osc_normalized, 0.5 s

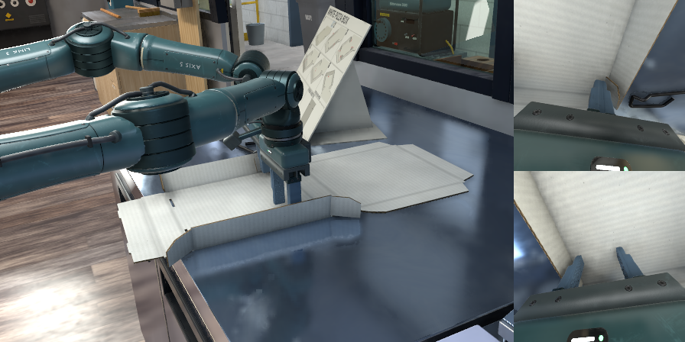R 601 -16 915, 0 0 -100, 7 100 0, 60. L 639 150 923, 13 12 -98, 7 99 13, 0. Camera 241 -775 1339, 35 85 -39, 91 -40 -7

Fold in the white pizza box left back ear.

[0.001, 0.002, 0.118, -0.001, -0.004, -0.001, 0.09, -0.092, -0.097, 0.174, -0.129, 0.123, 0.004, 0.14]
